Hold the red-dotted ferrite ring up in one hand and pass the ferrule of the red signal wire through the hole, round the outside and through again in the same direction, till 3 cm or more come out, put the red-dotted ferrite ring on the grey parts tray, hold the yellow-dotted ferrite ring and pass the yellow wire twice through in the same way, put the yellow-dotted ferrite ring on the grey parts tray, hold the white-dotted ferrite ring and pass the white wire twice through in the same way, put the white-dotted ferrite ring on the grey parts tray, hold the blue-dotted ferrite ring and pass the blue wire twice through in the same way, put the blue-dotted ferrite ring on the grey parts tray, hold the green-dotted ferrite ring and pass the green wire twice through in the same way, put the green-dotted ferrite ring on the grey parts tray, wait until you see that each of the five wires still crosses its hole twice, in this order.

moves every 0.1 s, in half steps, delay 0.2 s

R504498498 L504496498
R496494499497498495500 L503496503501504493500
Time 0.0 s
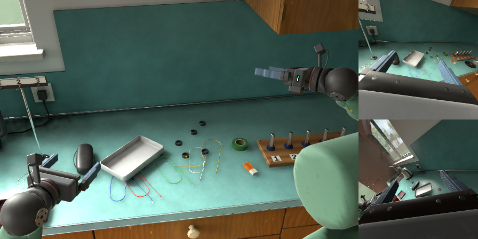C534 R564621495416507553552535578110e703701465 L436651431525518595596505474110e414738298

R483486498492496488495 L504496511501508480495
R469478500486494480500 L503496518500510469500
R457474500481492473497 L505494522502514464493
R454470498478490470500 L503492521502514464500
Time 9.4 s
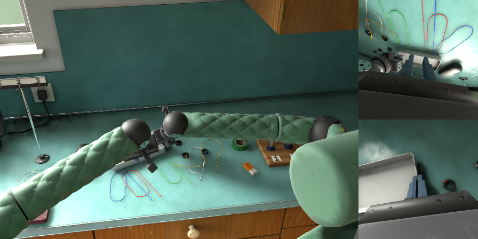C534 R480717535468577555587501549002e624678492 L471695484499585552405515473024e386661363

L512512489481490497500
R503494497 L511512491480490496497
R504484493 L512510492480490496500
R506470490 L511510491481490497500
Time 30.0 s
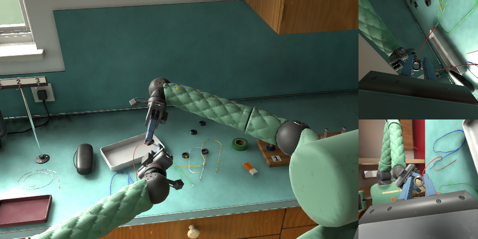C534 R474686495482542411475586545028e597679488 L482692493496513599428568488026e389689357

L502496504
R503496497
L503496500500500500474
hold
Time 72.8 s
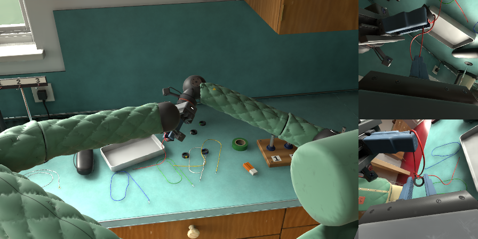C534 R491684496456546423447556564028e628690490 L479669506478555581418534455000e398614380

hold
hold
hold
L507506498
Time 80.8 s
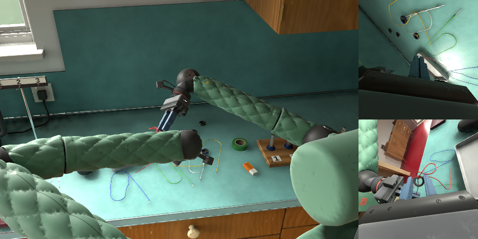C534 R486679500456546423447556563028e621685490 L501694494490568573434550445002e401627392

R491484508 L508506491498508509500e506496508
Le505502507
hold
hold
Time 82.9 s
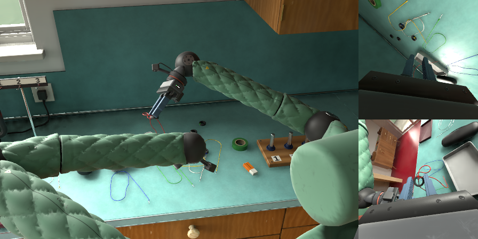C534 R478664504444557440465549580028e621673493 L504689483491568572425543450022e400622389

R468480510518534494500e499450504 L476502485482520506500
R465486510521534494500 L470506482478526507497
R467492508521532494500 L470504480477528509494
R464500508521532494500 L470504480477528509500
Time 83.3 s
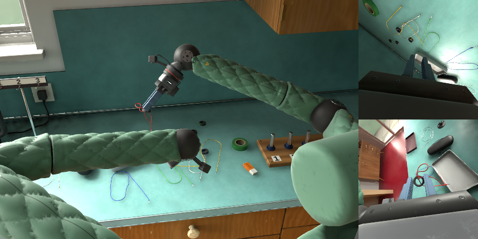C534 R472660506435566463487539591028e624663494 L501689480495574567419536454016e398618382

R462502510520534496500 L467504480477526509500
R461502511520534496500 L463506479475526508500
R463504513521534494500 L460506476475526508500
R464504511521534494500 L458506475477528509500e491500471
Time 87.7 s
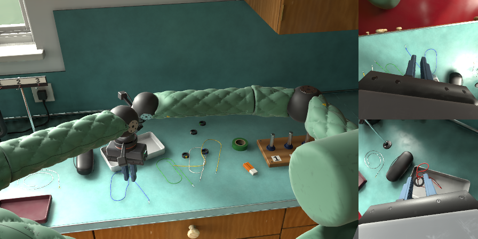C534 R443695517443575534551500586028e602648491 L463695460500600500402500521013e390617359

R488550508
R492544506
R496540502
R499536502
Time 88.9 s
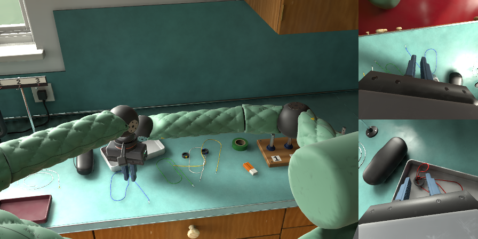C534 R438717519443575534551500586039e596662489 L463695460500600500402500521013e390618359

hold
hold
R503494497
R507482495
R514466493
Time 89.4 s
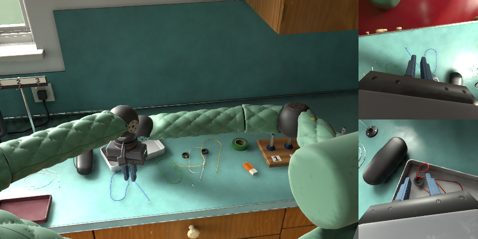C534 R438717519443575534551500586039e596662489 L463695460500600500402500521013e390618359

R520446489
R526436485e510472503 L506496500
R534436485500498500500e520470507 L516496506
R547446488499496502505 L528498516
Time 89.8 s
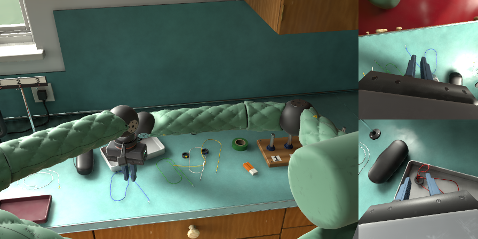C534 R440711518443575534551500586039e598659490 L463695460500600500402500521013e390618359

R573472494499492502500 L546502526e523496562
R595480500500488500500 L561492542e532476580
R612496501500486500500 L577496548e541474593
R618502501500486500500 L586498553500500500500
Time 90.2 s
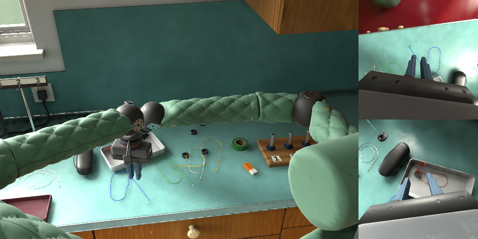C534 R450701516442574532549500587044e609653493 L468695464500600500402500521013e392616365

R616500500498486499500 L589496556
R618500498498486499500 L588498554e556492603
R618500498500486500500 L579498552500500500500e557488594
R616500500500486500500 L570496544
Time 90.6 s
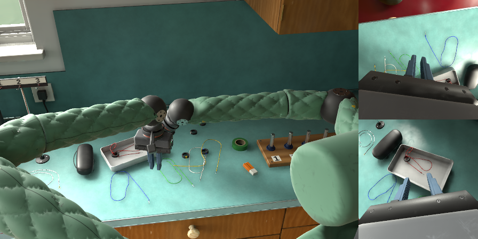C534 R472701517439574527540500592044e633653495 L484695474500600500402500521013e401611383

R616500500500486500500e607510486 L554498533e528504550
R616500500498486499500e605508482 L539496523e529506546
R606500499498488499500e598508478 L518496510
R593500498500488500500e585510478 L509496502
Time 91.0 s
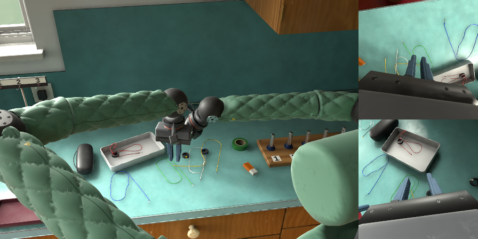C534 R496702516436574521531500595044e657654493 L498696484500600499402500521013e411608398

R571500497500490500500
R552502500
R524496500
hold
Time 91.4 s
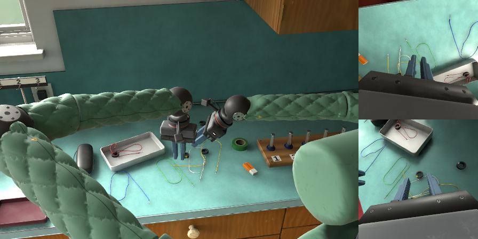C534 R516703516435574516524500597044e676655488 L501696485500600499402500521013e413608400

hold
hold
hold
L503496497
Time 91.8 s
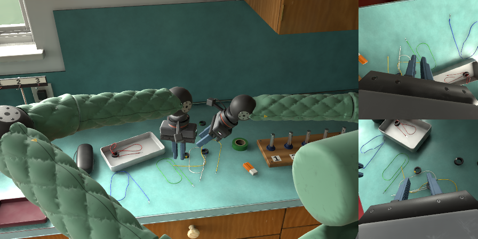C534 R519702517435574515523500597044e679655487 L501696485500600499402500521013e413608400

hold
R498496499 L500494497
hold
L500496497
hold
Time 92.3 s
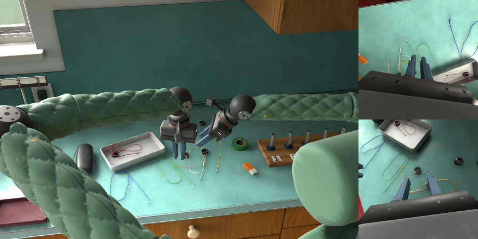C534 R519702517435575515523500597044e679655487 L501695485500600499402500521013e413608400

hold
R491508498500498500500
R482518500
R470530501
R467538501
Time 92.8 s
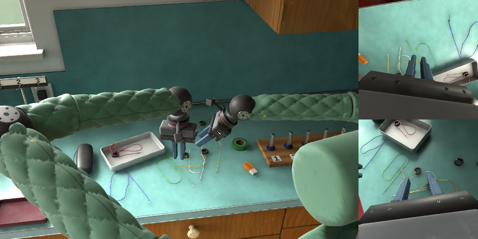C534 R518703517435575515522500597044e678655487 L501695485500600499402500521013e412608400

R466540500500498500500
R469534502
R473530501e467520508
R479528500e471518507
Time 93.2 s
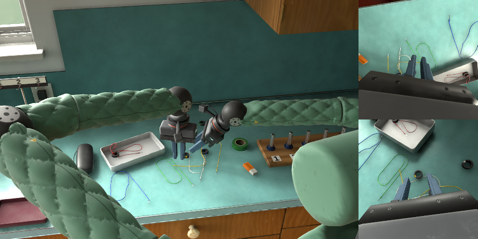C534 R511710518435575514522500598044e672659489 L501695485500600499402500521013e413608400

R483524501e475520505
R487520502e475520505
R492514501
R493508499
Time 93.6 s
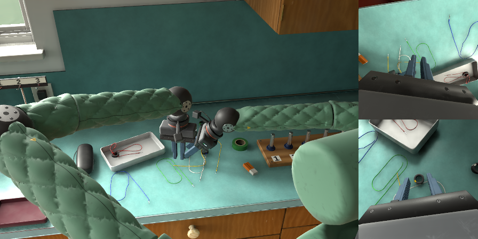C534 R506717518435575514521500598044e667662490 L501695485500600499402500521013e412607400

R497502497
hold
hold
R501498498500500500460
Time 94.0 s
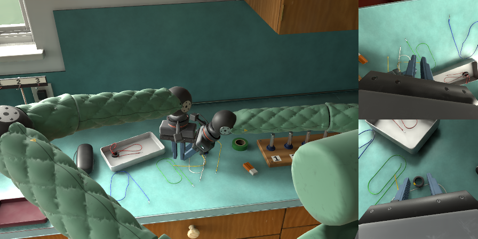C534 R504719519435575514521500598044e665664491 L500695485500600499402500521013e412607400

R501498498500500500460
R501498498500500500460
R503496497502500501472
hold
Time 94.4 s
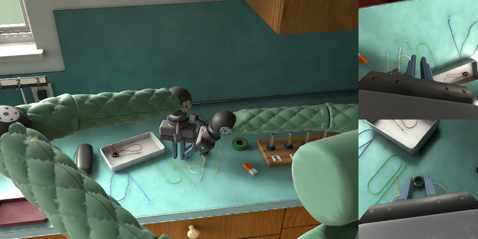C534 R504720519435575514521500598028e664664491 L501695485500600499402500521013e412607400

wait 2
R501498498
R501496498
R504482498
R507464495
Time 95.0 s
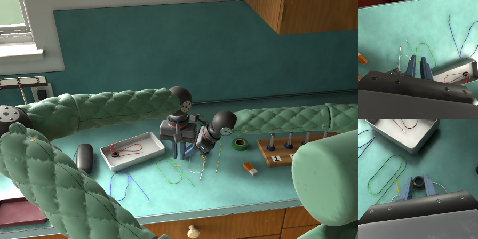C534 R505720519435574514521500598028e665664490 L501695485500600499402500521013e412607400

R514442493497502500500
R519430490493504502500
R527440481483508504500e520484496
R536464470472514505500
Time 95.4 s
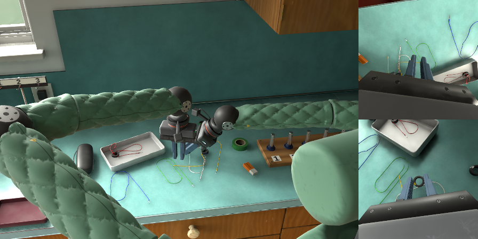C534 R506712518435574514522501598028e667661490 L501695485500600499402500521013e412607400

R537484466468516507500
R538498464466518505500
R537504463466518505500
R537506463465518507500
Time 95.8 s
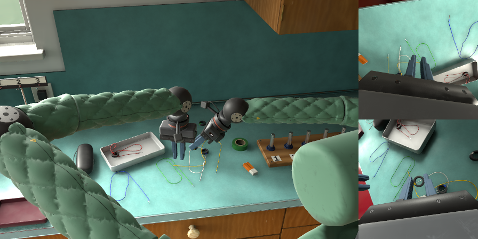C534 R513705513433574507531520593028e674659488 L501695485500600500402500521013e412607400

R536504465467518508500
R536504465465518507500 L501498498
R536504465465518507500e536524483 L512500505
R534504466468516507500e536520483 L524504512
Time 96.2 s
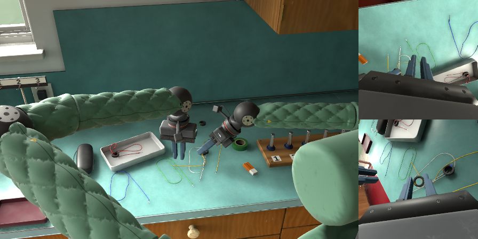C534 R520707505429571498541543580028e683663485 L501695485500600499402500521013e412608400

R536504465466518505500 L542510525
R536506465466518505500 L557514535
R536502465465518507500 L572516546e560510578
R534504466467516508500 L578520551e569512583
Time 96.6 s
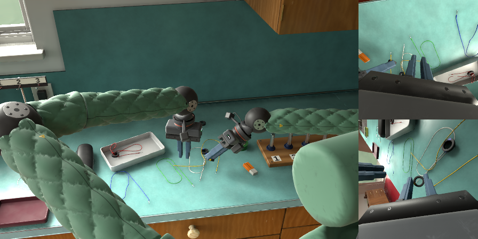C534 R527708499426567492547560564028e691666481 L505697488500600499402500521013e416608405

R534502466467516508500 L582520552e574516582
R534504466466518505500 L582522552e574524579
R533504465466518505500 L573516547e568524569
R531502466468518507500 L562514538e560524559
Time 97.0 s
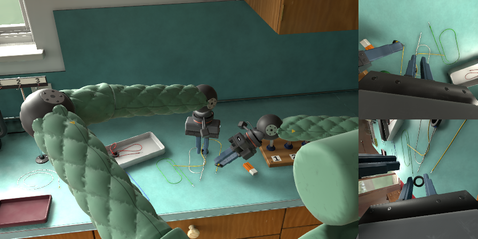C534 R535710492421559485551577538028e701670475 L523702500500600499402500521013e429609419

R529502467471516507500 L545512528e546524545
R523500473475514505500 L530506520e534518531
R513500482485508503500 L513502509
R504498493 L504498501
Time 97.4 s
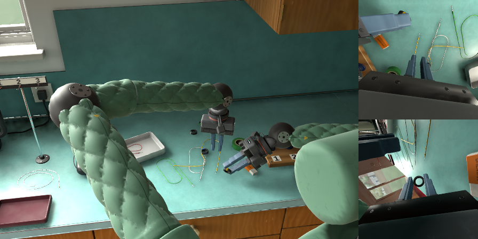C534 R541711486416552483550585514028e710673469 L535705508500600499402500521013e441611430

hold
hold
R500498497
L500498497
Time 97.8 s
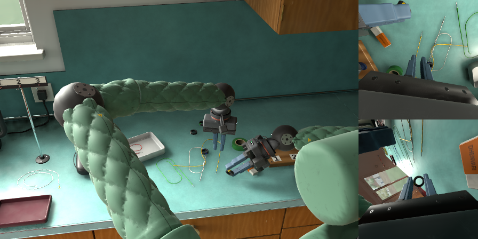C534 R543711485415550483550586509028e712674467 L536705509500600499402500521013e443612432

hold
R497496497500500500500 L497500497
hold
hold
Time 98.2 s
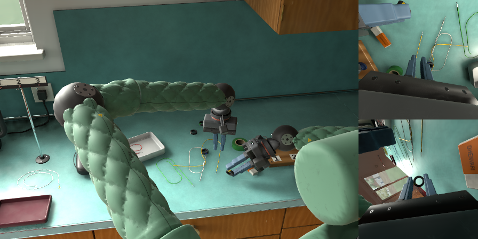C534 R543711485415550483550586509028e712674467 L536705509500600499402500521013e443612432

hold
hold
L500508506
L501522514503498500500
L502540525503494500500
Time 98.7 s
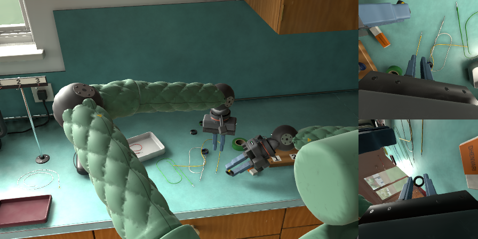C534 R543711485415550482550586509028e712674467 L536706509500600499402500521013e442612432

L502548531501492498500e526540531
L502548525500494500500
L503540515
L500530506
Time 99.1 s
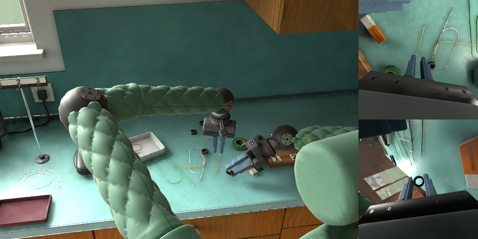C534 R543711485415550483550586509028e712674467 L536713514500600500402500518013e445617435

L498526499501498498500
L498516496
hold
L498500499500500500487
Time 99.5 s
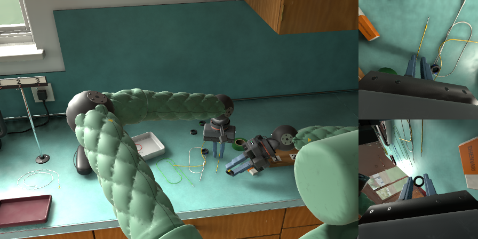C534 R543711485415550482550586509028e712674467 L537721516500600500401500517013e447621437

hold
hold
hold
hold
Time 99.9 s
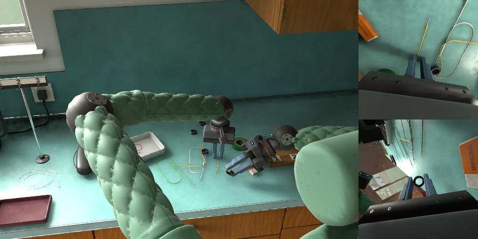C534 R543711485415550483550586509028e712674467 L537722516500600500401500516010e447622438

hold
L500496497
L503486497501500496500
L503472497500500487500
L500458497498500480500e474516488
L500456497498500475500e466524484
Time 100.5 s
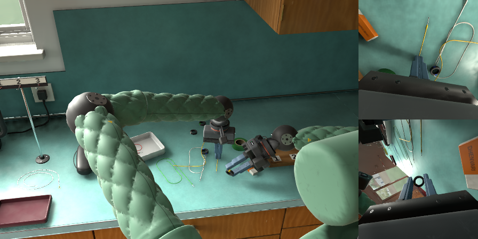C534 R543711485415550482550586508028e712674467 L537721516501600500401501516000e446622437

L501460496499500470500e460536482
L501470496499500465500e456552481
L500474497497500463500
R497498497 L498474499497500463500
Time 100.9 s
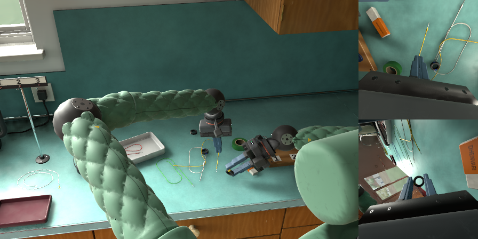C534 R543711485415550483550586509028e712674467 L538713516518598499403517516000e438624433

R487498502500498500500 L498474496497500463500
R475498508 L497474497499498465500
R461498514500496500500 L496476499499498467500
R453498521500496500500 L497478497498498472500
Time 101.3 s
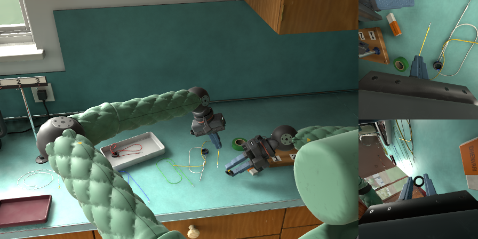C534 R542711485415550482550586509028e711674468 L538708516542591497410542516000e428634427

R456498518500496500500 L498482499498500477500
R467498514 L500486497500500484500e497530500
R484496507 L500492497
L501494496500500497500
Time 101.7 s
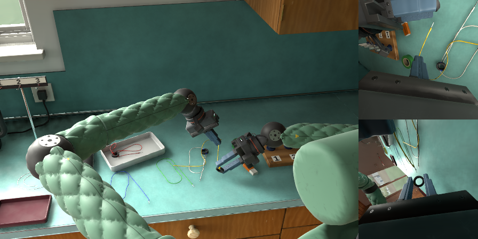C534 R534711489416550479549586510028e703676473 L537704516559581496420559514000e422644423

hold
hold
hold
R497498497 L498498499
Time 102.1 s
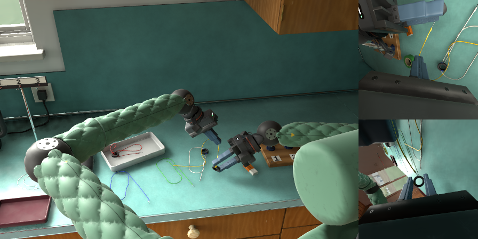C534 R532711490416550479549586510028e701676474 L537704516562579496422562514000e421645422

hold
L498496499
hold
hold
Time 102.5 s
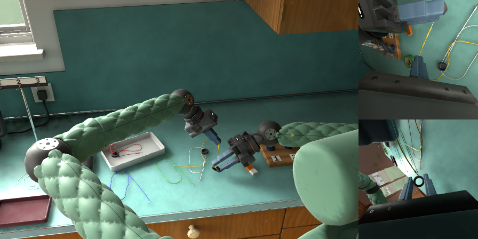C534 R531711490416550479549586510028e701676474 L537704516562579496422562514000e421645422

hold
hold
R501500508
R503500521
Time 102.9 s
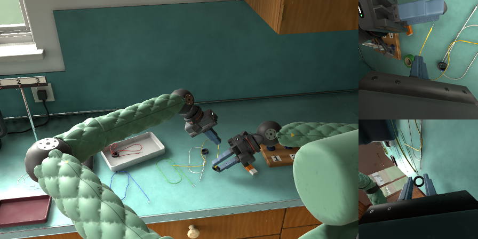C534 R532711490416550480549586510028e701676474 L537704516562579496422562514000e421645422

R505496528
R503490527
R502488525
R502486525
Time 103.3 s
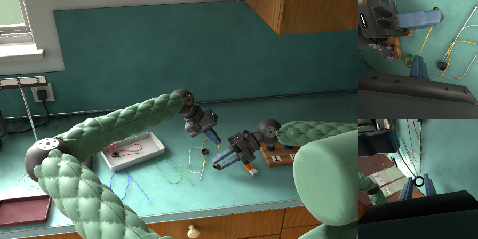C534 R532711494416550479549587510028e701677474 L537704516562579496422562514000e421645422

R502482528
R504480532
R505478534501498498500
R505480534
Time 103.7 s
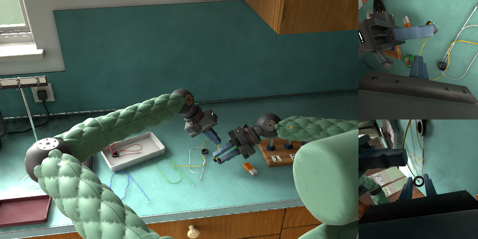C534 R533709500416550479549586510028e700677474 L537704516562579496422562514000e421645422

R505480531
R503482524 L500496497500500500510
R501486514
hold
